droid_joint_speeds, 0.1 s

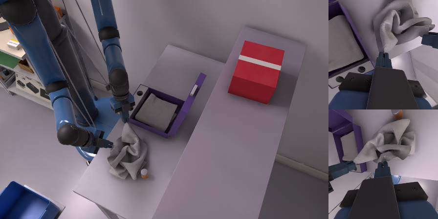R joints 40 5 107 34 -110 -29, 443 -367 129, 32 41 -85, 10 -91 -40, 4. L joints -50 26 81 3 -91 19, 444 -228 129, 15 -25 -96, -53 -84 14, 3. Torso joints 790. Base. Camera 883 -717 1195, -24 48 -84, 90 44 -1

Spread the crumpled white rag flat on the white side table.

[0.21, 0.22, 0.30, 0.25, -0.05, 0.09, 1.00, 0.19, -0.02, 0.60, 0.15, -0.28, -0.09, 0.99, 0.000, 0.000, 0.000, 0.00]
